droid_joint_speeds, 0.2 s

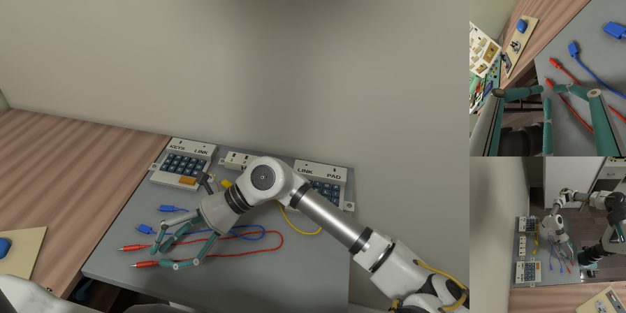R joints 57 43 -63 117 -71 70 -58, 312 74 44, -39 70 -60, 29 -53 -80, 21, tips 0 -16 200, 15 9 200, -15 9 200. Torso joints 289. Base. Camera -21 -202 673, 71 22 -67, 28 -96 -2

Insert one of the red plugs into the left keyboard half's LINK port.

[-0.05, -0.12, -0.08, -0.07, -0.08, -0.03, -0.02, 0.88, 0.000, 0.000, 0.000, 0.000, 0.000, 0.000, 0.000, 0.000, 0.000, 0.000, 0.000, 0.000, 0.00]
